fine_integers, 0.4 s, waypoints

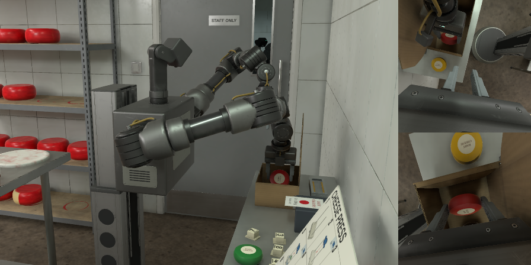R 469 165 58, 0 27 -96, 100 -2 0, 74. L 389 261 229, 0 -26 -97, -100 0 0, 30. Base. Camera 511 -1280 571, -23 94 -24, 97 24 0
46915,16543,5809,-20922,-20543,-2892,7382,38871,26090,22906,20849,-20804,2697,3034,0,0,0

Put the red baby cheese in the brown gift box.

46978,16506,2530,-20890,-20539,-2864,8839,38869,26082,22854,20747,-20744,2761,3034,1,1,2
